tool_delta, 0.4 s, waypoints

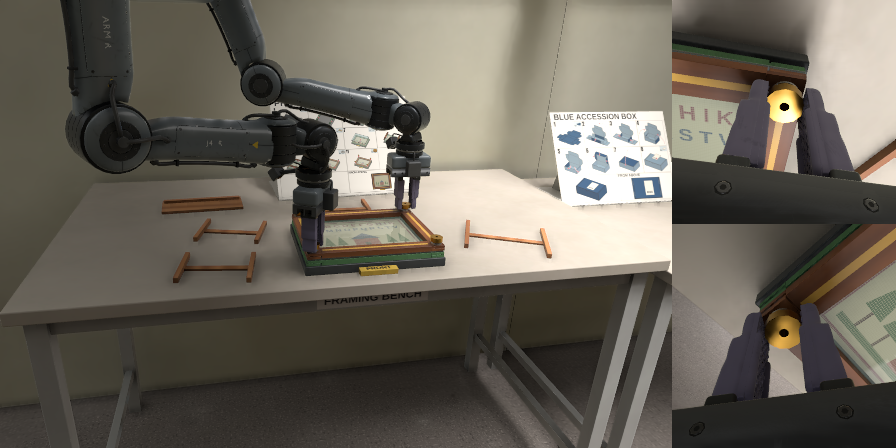R -35 419 954, 0 100 0, 32 0 95, 26. L 181 418 1207, 0 100 0, 98 0 20, 24. Base. Camera 485, 1 37 93, 100 -3 0

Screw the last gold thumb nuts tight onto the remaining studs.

R500500501500500602474 L502500501500501603476 B500500500
